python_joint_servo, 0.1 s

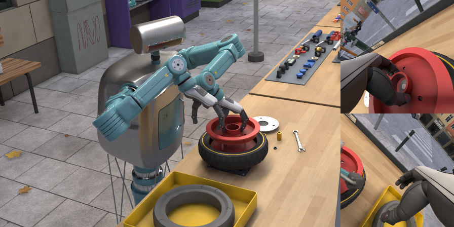R joints 127 65 -76 126 88 -96 60, 448 -263 272, -1 0 -100, 100 0 -1, 75, tips 15 2 124, 21 92 125, 4 92 125. L joints 125 -8 -98 92 83 -102 126, 461 -64 152, -1 1 -100, -86 -51 0, 50, tips 14 -13 124, 22 -78 126, 4 -79 126. Torso joints 222. Base. Camera 1063 -1564 1020, -45 78 -44, 88 47 -8
right.servo_j([2.211, 1.138, -1.327, 2.194, 1.535, -1.669, 1.044])
right.gripper.move(0.075)
right.move_thumb(0.015, 0.002, 0.124)
right.move_index(0.021, 0.092, 0.125)
right.move_middle(0.004, 0.092, 0.125)
left.servo_j([2.173, -0.141, -1.708, 1.598, 1.456, -1.780, 2.196])
left.gripper.move(0.050)
left.move_thumb(0.014, -0.013, 0.124)
left.move_index(0.022, -0.078, 0.126)
left.move_middle(0.004, -0.079, 0.126)
torso.move(0.222)
base.move(0.000, 0.000, 0.000)

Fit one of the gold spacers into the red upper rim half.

right.servo_j([2.207, 1.139, -1.329, 2.197, 1.532, -1.665, 1.045])
right.move_index(0.021, 0.092, 0.126)
left.servo_j([2.128, -0.138, -1.688, 1.602, 1.415, -1.808, 2.200])
left.gripper.move(0.036)
left.move_thumb(0.018, -0.044, 0.117)
left.move_index(0.020, -0.058, 0.122)
left.move_middle(0.005, -0.068, 0.123)
torso.move(0.223)
